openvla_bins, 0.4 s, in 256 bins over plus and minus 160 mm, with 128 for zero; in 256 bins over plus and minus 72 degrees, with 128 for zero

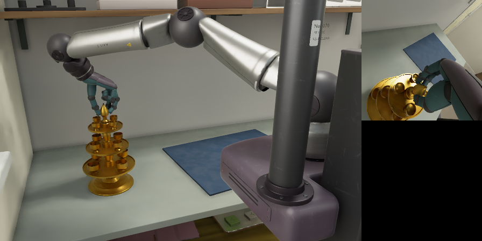R -247 -34 993, 1 94 34, 73 -24 64, 21, tips 14 28 124, 24 63 126, 6 65 126, -10 42 56, -21 40 52. Base. Camera 569, -1 -94 -34

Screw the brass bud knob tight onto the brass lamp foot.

129 128 128 127 68 107 86 127 122 128 128 133 128 128 133 129 128 128 128 128 128 128 128 128 128
